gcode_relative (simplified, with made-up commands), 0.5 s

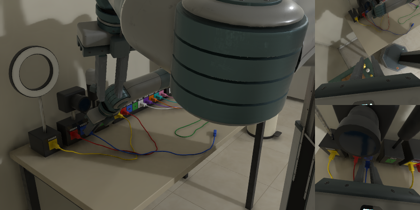R 675 -272 811, 51 -42 -75, -63 -78 0, 18. L 507 194 1161, 16 -30 -94, -89 -46 0, 28. Base. Camera 397 848 1425, 1 -91 -41, -100 -1 0

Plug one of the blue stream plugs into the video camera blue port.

T1 G91 G1 X9.9 Y-7.8 Z-0.1 A0.0 B-0.4 C-0.5 S0.0
